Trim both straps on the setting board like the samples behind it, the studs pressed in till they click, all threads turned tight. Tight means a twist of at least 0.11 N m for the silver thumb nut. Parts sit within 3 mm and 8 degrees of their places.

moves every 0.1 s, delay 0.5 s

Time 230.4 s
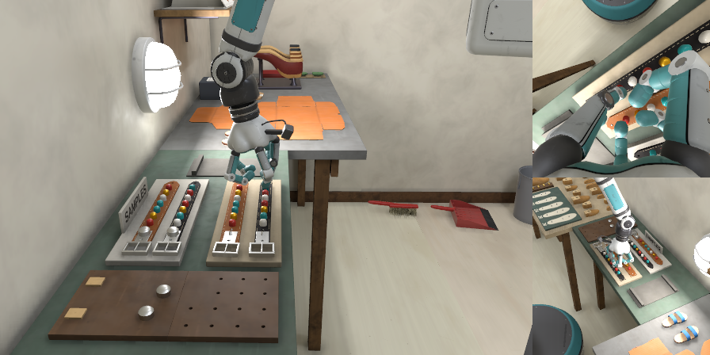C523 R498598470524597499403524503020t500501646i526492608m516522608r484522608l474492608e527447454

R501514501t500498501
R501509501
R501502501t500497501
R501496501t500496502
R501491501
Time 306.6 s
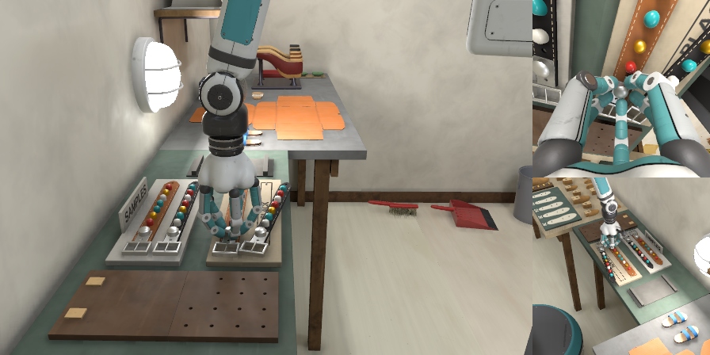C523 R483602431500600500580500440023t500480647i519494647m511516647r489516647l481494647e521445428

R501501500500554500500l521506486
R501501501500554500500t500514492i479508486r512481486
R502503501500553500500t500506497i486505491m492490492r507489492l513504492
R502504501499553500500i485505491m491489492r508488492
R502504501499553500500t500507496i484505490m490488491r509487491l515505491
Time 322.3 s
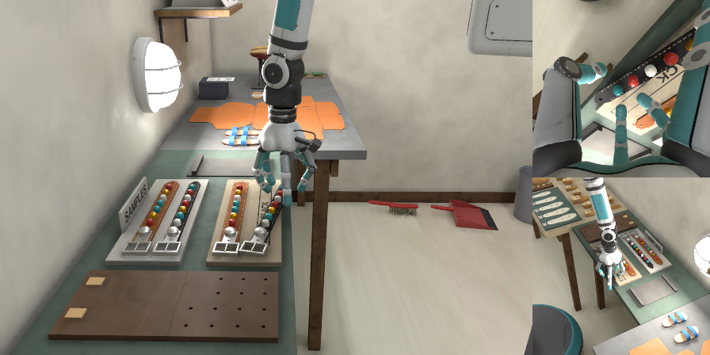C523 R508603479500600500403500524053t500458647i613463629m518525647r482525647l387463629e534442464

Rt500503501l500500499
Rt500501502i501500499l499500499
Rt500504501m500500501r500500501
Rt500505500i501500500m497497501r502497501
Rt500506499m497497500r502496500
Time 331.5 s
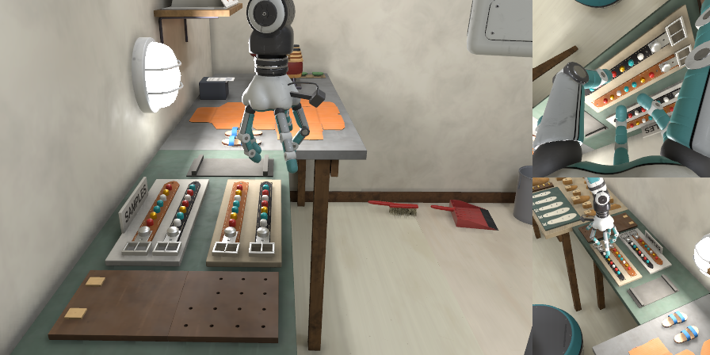C523 R502573452500600500400500502050t500467647i612464630m519527646r480527646l388464629e539416441

done
